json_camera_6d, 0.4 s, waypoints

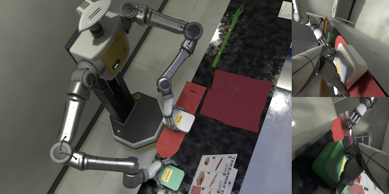R 113 413 1384, 70 55 46, 47 -83 29, 104, tips 8 -18 129, 25 120 131, 6 117 133, -11 116 130. L 188 128 1507, 70 53 48, 41 -85 34, 104, tips 8 14 132, 25 -120 129, 7 -115 135, -11 -116 130. Base. Camera 1451, -17 -44 -88
{"right": {"position": [0.113, 0.413, 1.384], "rotation": [-0.543, -0.014, 0.840, 0.471, -0.833, 0.291], "gripper": 0.104, "thumb": [0.008, -0.018, 0.129], "index": [0.025, 0.120, 0.131], "middle": [0.006, 0.117, 0.133], "ring": [-0.011, 0.116, 0.130]}, "left": {"position": [0.188, 0.128, 1.507], "rotation": [-0.582, 0.040, 0.812, 0.413, -0.846, 0.337], "gripper": 0.104, "thumb": [0.008, 0.014, 0.132], "index": [0.025, -0.120, 0.129], "middle": [0.007, -0.115, 0.135], "ring": [-0.011, -0.116, 0.130]}, "base": [0.000, 0.000, 0.000]}

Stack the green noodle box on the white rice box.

{"right": {"position": [0.114, 0.414, 1.384], "rotation": [-0.543, -0.013, 0.840, 0.472, -0.832, 0.292], "gripper": 0.104, "thumb": [0.008, -0.021, 0.128], "index": [0.025, 0.120, 0.130], "middle": [0.006, 0.109, 0.135], "ring": [-0.011, 0.108, 0.131]}, "left": {"position": [0.189, 0.129, 1.507], "rotation": [-0.582, 0.040, 0.812, 0.414, -0.845, 0.339], "gripper": 0.104, "thumb": [0.007, 0.026, 0.125], "index": [0.025, -0.134, 0.119], "middle": [0.006, -0.127, 0.126], "ring": [-0.011, -0.126, 0.124]}, "base": [0.000, 0.000, 0.000]}
